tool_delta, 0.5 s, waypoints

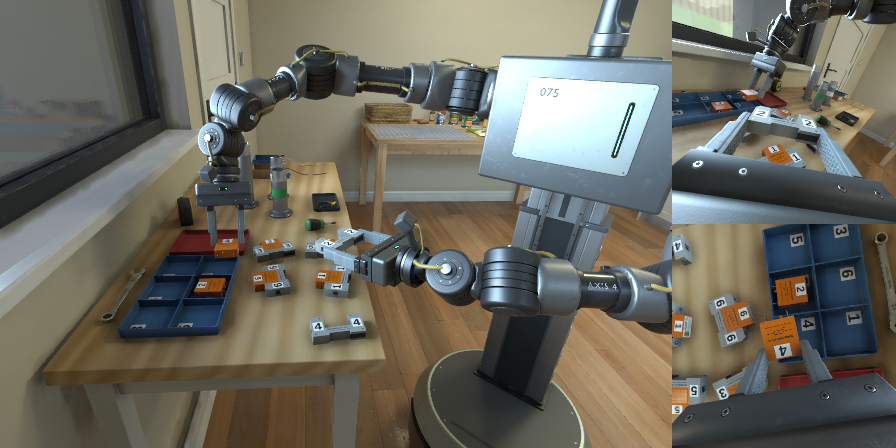R -222 376 703, 7 91 -40, -99 1 -16, 45. L 31 330 609, -76 9 65, 65 0 76, 89. Camera 445, 1 43 90, 100 -3 0

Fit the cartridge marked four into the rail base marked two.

R533416494520510465490 L501501501499489500490
